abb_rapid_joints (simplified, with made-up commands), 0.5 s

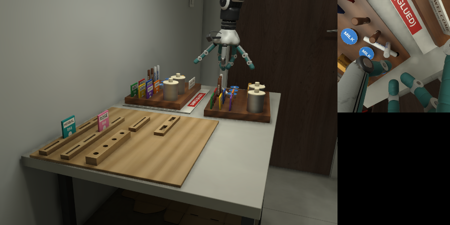R joints 42 48 81 2 50 45, 537 -416 928, 3 1 -100, 4 -100 0, 23, tips 0 -19 147, 113 -37 129, 11 16 146, -11 16 147, -112 -36 129. Torso joints 731. Base. Camera 292 881 1174, 33 -88 -33, -93 -36 1
MoveAbsJ [41.8,47.9,81.3,2.1,49.5,44.7], v10, fine, tool0;
g_MoveTo 22.8;
Set_thumb [0.0,-19.3,146.5];
Set_index [112.6,-36.5,129.4];
Set_middle [11.5,15.8,146.5];
Set_ring [-11.5,15.6,147.0];
Set_little [-112.5,-36.4,128.8];
Set_torso [731.2];
Set_base [0.0,0.0,0.0];

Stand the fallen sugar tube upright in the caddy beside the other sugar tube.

MoveAbsJ [40.6,46.9,84.2,-1.0,46.1,101.5], v30, fine, tool0;
g_MoveTo 22.7;
Set_thumb [0.0,-19.4,146.5];
Set_index [112.5,-36.6,129.5];
Set_middle [11.6,15.9,146.5];
Set_ring [-11.5,15.8,147.0];
Set_little [-112.6,-36.3,128.7];
